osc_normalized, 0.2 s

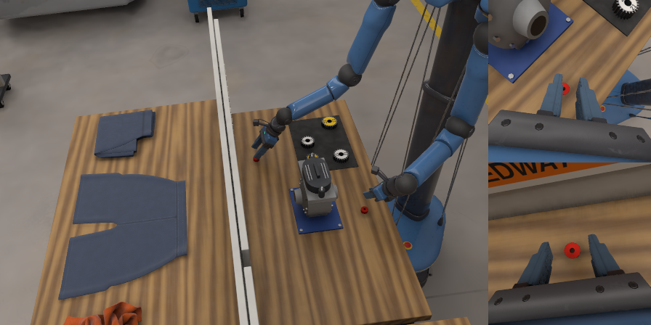R 577 -422 59, 53 -28 -80, -47 -88 -1, 56. L 420 108 123, 1 -63 -78, -100 -1 0, 24. Base. Camera 1453 851 1582, -37 -59 -72, -80 59 -7

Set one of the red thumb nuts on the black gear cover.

[0.005, -0.012, -0.006, 0.005, 0.004, -0.009, -0.19, 0.000, 0.000, 0.000, 0.000, 0.000, 0.000, 0.50, 0.000, 0.000, 0.000]
